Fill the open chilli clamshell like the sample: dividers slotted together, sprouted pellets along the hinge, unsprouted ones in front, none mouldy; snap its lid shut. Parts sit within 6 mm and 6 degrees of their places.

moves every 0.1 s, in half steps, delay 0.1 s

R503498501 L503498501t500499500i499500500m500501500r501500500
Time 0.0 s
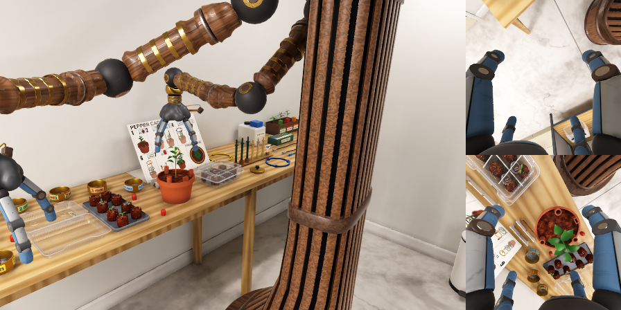C519 R441618616500600500444500417195t500390679i609500679m500609679r391500679e518554546 L383605404500600500556500583195t500610679i610500679m500390679r390500679e418535503

R504484501 L506498504t500494500i494500500m500506500r506500500
R507460502 L508502510500502500500t500488500i488500500m500512500r512500500
R521446519500506500500 L508506518500504500500t500489500i488500500m500512500r512500500
R542442545500514500500e484486501 L511508526500506500500t500492500i489500500m500511500r511500500
R561458564498520501500e474472498 L513510534500508500500t500495500i489500500m500511500r511500500
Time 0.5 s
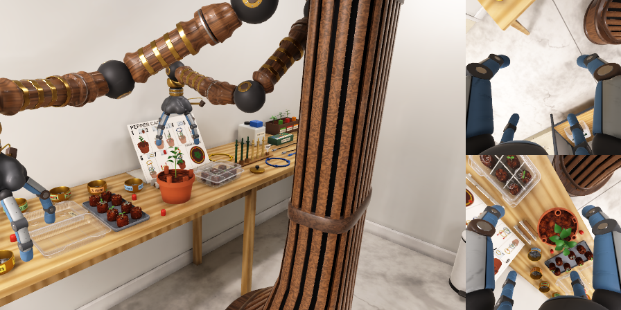C519 R444609619500600500441500419195t500390679i609500679m500609679r391500679e517553545 L384606407500600500558500582174t500597679i597500679m500403679r403500679e418536505

R571480576498524501500e471472501 L515512539500508500500t500495500i489500500m500511500r511500500
R577496580500526500500e478490516 L514514542500508500500t500494500i489500500m500511500r511500500
R577502580501526497500e480498523 L514518544500510500500t500493500i489500500m500511500r511500500
R580502579501524497500e468480519 L515518546500510500500t500492500i489500500m500511500r511500500
R582502577502524499500e467482521 L516516543500510500500t500491500i488500500m500512500r512500500
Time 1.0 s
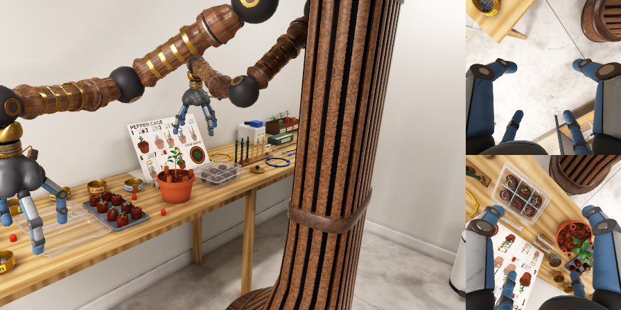C519 R463606639499600500424499435195t500390679i609500679m500609679r391500679e512549547 L387611418500600500565500576148t500588679i580500679m500420679r420500679e423541515

R584502571500524500500e477500533 L516516543502508499500t500491500i488500500m500512500r512500500
R585504569499524498500e484512541 L517518545502508499500t500491500i488500500m500512500r512500500
R587504568501524497500e487514544 L515516546500510500500t500491500i488500500m500512500r512500500
R589506568501524497500e488516546 L517518545500510500500t500491500i488500500m500512500r512500500
R591504565500524500500e469492546 L516516543500510500500t500489500i488500500m500512500r512500500
